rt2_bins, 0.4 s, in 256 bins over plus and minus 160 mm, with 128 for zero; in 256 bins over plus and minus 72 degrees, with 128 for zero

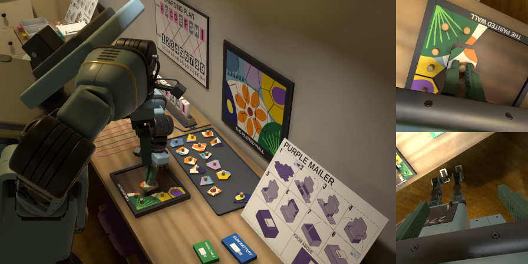R 256 -202 1293, 0 0 -100, 0 -100 0, 110. L 300 200 867, -24 -10 -97, -41 91 1, 11. Base. Camera 188 -1056 1873, 19 82 -54, 97 -22 0

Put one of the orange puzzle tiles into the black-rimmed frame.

0 128 128 128 128 128 128 0 125 128 127 128 128 125 238 128 128 128
